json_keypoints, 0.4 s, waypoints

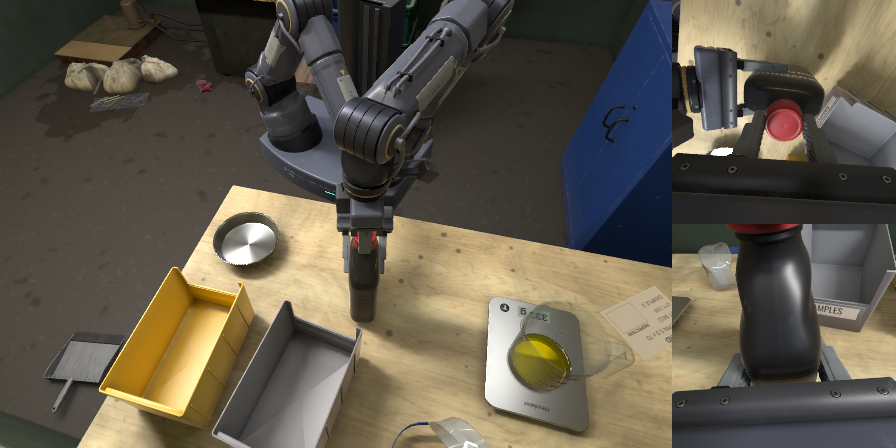R 415 304 106, 77 43 -47, 49 -87 0, 57. L 426 309 232, 1 0 -100, 85 53 0, 40. Camera 767 495 770, -50 -36 -79, -54 84 -4
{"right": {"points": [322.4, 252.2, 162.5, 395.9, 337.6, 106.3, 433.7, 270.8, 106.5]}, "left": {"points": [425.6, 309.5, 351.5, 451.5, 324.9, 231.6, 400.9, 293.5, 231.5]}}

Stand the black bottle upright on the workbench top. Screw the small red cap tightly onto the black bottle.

{"right": {"points": [322.8, 252.4, 162.5, 397.7, 335.2, 106.1, 432.6, 273.3, 106.3]}, "left": {"points": [426.2, 308.2, 346.5, 452.5, 303.1, 226.5, 399.9, 314.0, 226.6]}}
